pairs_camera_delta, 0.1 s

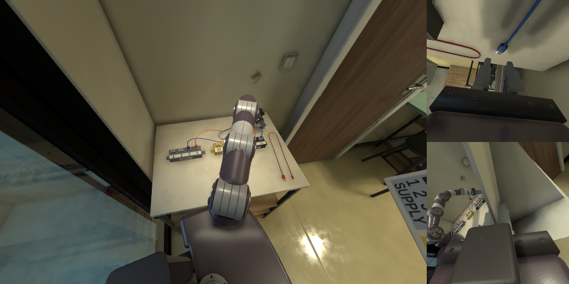R 585 367 236, 10 -63 77, 85 46 26, 7. L 321 -123 976, 62 42 66, -13 -77 62, 29. Base. Head 70 52. Camera 746, 0 -62 -79

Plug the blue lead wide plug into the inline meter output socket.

R: position x=+0 y=-1 z=+0 rotation rx=+0.8 ry=+0.2 rz=-0.2 grip=-7 | L: position x=+0 y=+10 z=+18 rotation rx=+0.9 ry=+3.5 rz=-2.7 | base forward=+0 left=+0 turn_left=+0.0 | head pan=-0.1 tilt=+0.0
